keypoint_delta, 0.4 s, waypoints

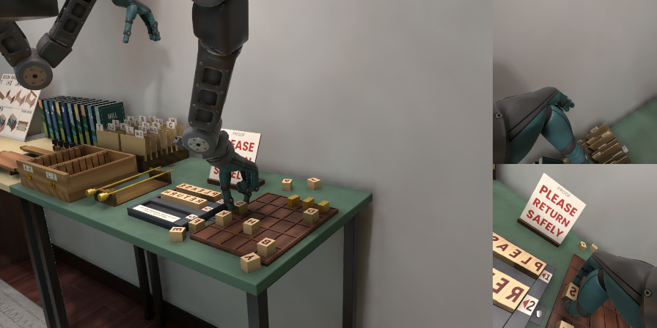R -40 397 944, 0 100 0, 68 0 73, 20, tips 15 22 124, 15 71 126, 6 43 74, -10 41 65. L -321 24 1380, 0 100 0, -63 0 -78, 96, tips 15 12 123, 21 -106 124, 4 -106 125, -13 -107 122. Camera 1235, -2 31 95, 100 6 0

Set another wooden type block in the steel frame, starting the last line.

R501503501513500513486500484t500506501i500492500m500500500r500500500 L500500500
